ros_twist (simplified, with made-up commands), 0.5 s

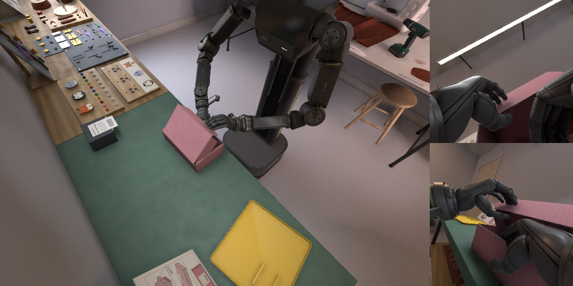R 525 17 837, 19 69 -70, 70 41 58, 34, tips 13 16 104, 18 62 105, 3 64 105, -10 63 102, -23 66 92. L 554 47 925, 93 -33 -17, -18 0 -98, 27, tips 13 -18 104, 21 -57 105, 3 -60 105, -10 -60 102, -24 -59 92. Base. Camera 935 465 1629, -40 -40 -83, -74 67 4

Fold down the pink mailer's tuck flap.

right_twist: {linear: {x: 0.000, y: 0.000, z: 0.000}, angular: {x: 0.00, y: 0.00, z: 0.00}}
right_gripper: {position: 0.019}
right_thumb: {thumb_x: 0.000, thumb_y: 0.000, thumb_z: 0.000}
right_index: {index_x: 0.000, index_y: 0.002, index_z: 0.000}
right_middle: {middle_x: 0.000, middle_y: 0.000, middle_z: 0.000}
right_ring: {ring_x: 0.000, ring_y: 0.000, ring_z: 0.000}
right_little: {little_x: 0.000, little_y: 0.000, little_z: 0.000}
left_twist: {linear: {x: 0.015, y: 0.000, z: -0.011}, angular: {x: 0.00, y: 0.30, z: -0.02}}
left_gripper: {position: 0.030}
left_thumb: {thumb_x: 0.000, thumb_y: -0.011, thumb_z: 0.001}
left_index: {index_x: -0.004, index_y: 0.005, index_z: 0.001}
left_middle: {middle_x: 0.001, middle_y: 0.001, middle_z: -0.001}
left_ring: {ring_x: -0.001, ring_y: -0.012, ring_z: 0.000}
left_little: {little_x: 0.002, little_y: 0.005, little_z: 0.001}
cmd_vel: {linear: {x: 0.000, y: 0.000}, angular: {z: 0.000}}
